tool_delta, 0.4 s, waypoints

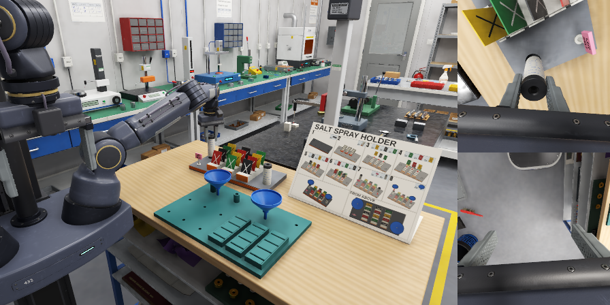R -281 219 431, 0 100 0, 65 0 76, 110. L -81 486 1319, 0 100 0, -91 0 -42, 33. Base. Camera 601, 0 39 92, 100 0 0

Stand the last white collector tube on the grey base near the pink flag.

R500500500500500500500 L501500505500500500467 B500500500
